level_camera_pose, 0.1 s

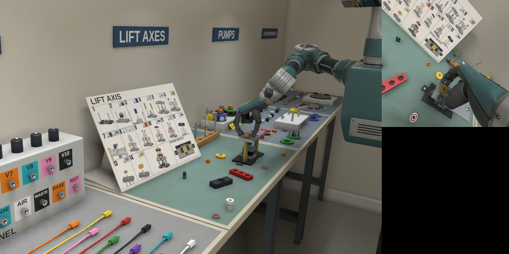R 224 386 1326, 2 100 0, -90 2 43, 32, tips 15 23 124, 24 70 125, 6 70 125, -10 41 66, -21 39 60. Base. Camera 504, 1 27 96, 100 -5 0
R556596582502600500410502543032t500500500i500500500m500500500r500500500l500500500 B500500500

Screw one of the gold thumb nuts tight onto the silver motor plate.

R556596582501600499400501498032r500500499
